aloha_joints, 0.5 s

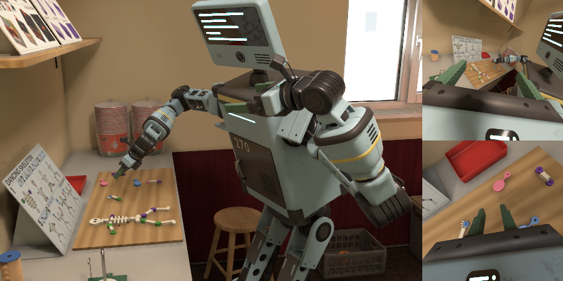R joints 105 86 -117 118 -151 64 99, 428 -539 899, 48 -45 -75, -68 -73 0, 33. L joints 44 69 28 113 -39 78 -9, 334 336 1354, 30 -94 -16, -90 -33 27, 110. Torso joints 470. Base. Camera 868 1186 1528, -44 -86 -27, -89 46 -2
[0.770, 1.208, 0.489, 1.968, -0.679, 1.360, -0.153, 1.00, 1.841, 1.501, -2.036, 2.065, -2.634, 1.118, 1.733, 0.30, 0.470, 0.000, 0.000, 0.000]

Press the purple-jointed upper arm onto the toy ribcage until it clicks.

[0.774, 1.212, 0.488, 1.968, -0.677, 1.359, -0.153, 1.00, 1.816, 1.783, -2.039, 1.855, -2.547, 0.553, 1.215, 0.30, 0.470, 0.000, 0.000, 0.000]
